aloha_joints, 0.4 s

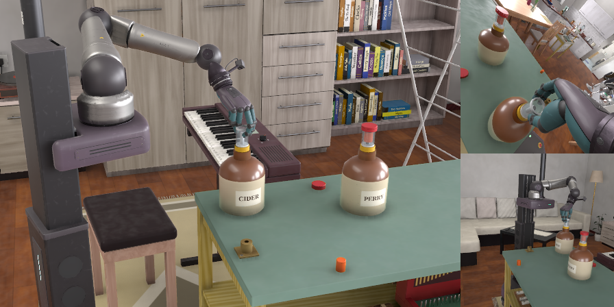R joints -72 79 -80 115 54 47 52, 466 -6 248, 3 -3 -100, 22 -98 3, 28, tips 16 25 124, 24 69 125, 5 67 124, -10 43 56, -22 42 51. Torso joints 846. Base. Camera -495 -1529 927, 48 79 -38, 86 -52 0
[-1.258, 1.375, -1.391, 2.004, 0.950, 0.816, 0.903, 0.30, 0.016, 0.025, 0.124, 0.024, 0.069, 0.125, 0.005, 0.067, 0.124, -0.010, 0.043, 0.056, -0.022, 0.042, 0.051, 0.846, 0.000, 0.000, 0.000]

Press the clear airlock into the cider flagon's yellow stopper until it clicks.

[-1.262, 1.371, -1.407, 2.007, 0.946, 0.837, 0.888, 0.14, 0.019, 0.063, 0.108, 0.021, 0.050, 0.119, 0.006, 0.050, 0.118, -0.011, 0.042, 0.056, -0.022, 0.042, 0.051, 0.843, 0.000, 0.000, 0.000]
